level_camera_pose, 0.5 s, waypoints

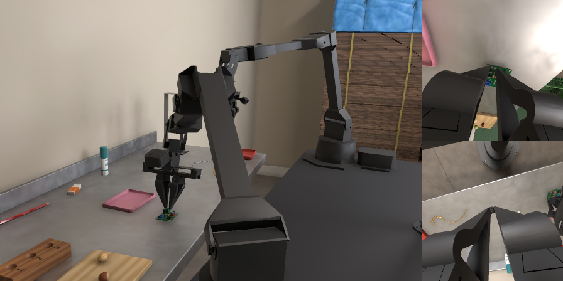R 50 218 1100, 0 100 -1, -32 -1 -95, 7. L -99 389 934, -8 97 -24, 93 -1 -36, 9. Camera 417, 1 23 97, 100 -3 0
R513555525500600499468499405007 L475597483492597476593499464009

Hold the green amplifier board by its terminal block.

R513555525500600499468499405003 L486597493481597484559499419006
